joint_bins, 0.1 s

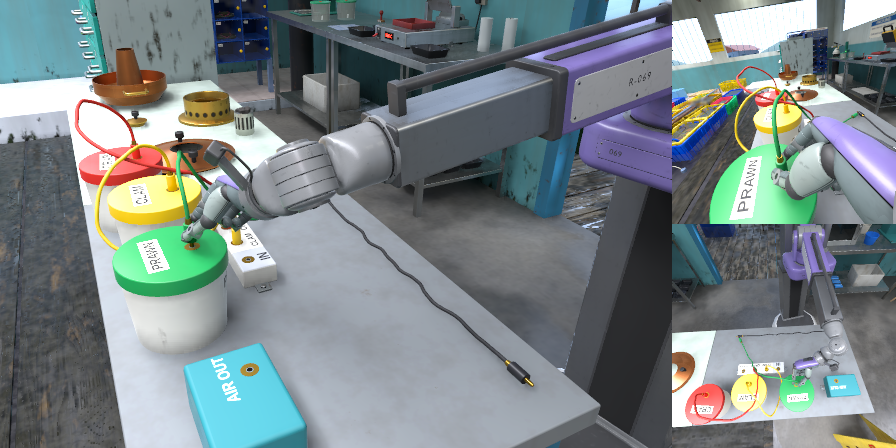R joints 9 82 218 -58 -68 143, 805 -290 159, 60 -40 -70, -52 -85 4, 0, tips 15 39 122, 16 63 122, 7 33 70, -8 29 64, -17 31 56. Torso joints 697. Base. Camera 1045 359 521, -54 -70 -47, -80 61 0

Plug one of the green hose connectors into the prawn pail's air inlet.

128 127 129 128 128 129 0 128 130 127 128 126 127 128 128 128 128 128 128 128 128 128 128 128 128 128
